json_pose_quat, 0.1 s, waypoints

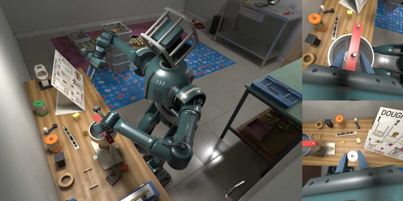R 376 -267 1107, 49 9 -86, 20 -98 1, 29. L 442 45 1011, 0 -57 -82, -100 -1 1, 45. Base. Camera 630 653 1790, -45 -58 -68, -83 55 8
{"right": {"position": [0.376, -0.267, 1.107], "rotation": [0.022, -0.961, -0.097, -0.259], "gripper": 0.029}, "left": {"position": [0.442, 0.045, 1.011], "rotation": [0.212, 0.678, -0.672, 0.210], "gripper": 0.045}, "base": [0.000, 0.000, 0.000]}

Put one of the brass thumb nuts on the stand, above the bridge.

{"right": {"position": [0.378, -0.257, 1.105], "gripper": 0.000}, "left": {"position": [0.441, 0.048, 1.022], "rotation": [0.215, 0.677, -0.672, 0.208]}}
